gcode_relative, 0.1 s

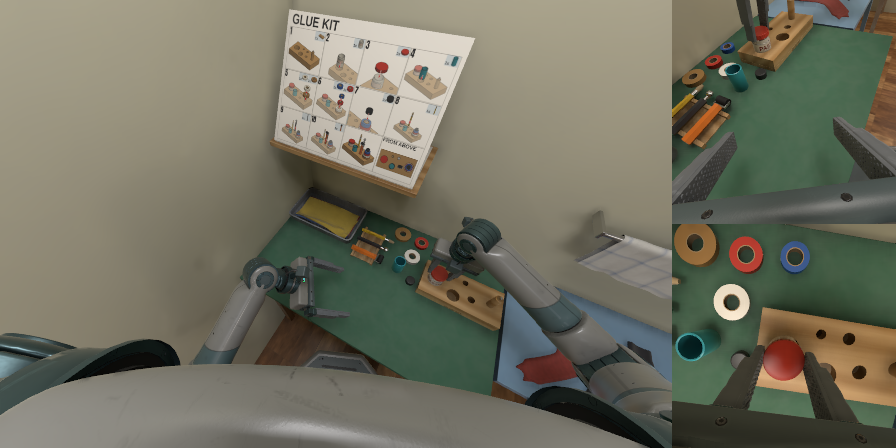R 469 -306 89, 10 -4 -99, -39 -92 0, 51. L 364 14 119, 15 -75 -65, -98 -19 0, 127. Base. Head 6 54. Camera 126 6 800, 58 6 -81, 10 -100 0

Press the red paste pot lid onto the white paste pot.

T1 G91 G1 X0.7 Y0.3 Z-1.1 A0.0 B0.0 C0.0 S42.6
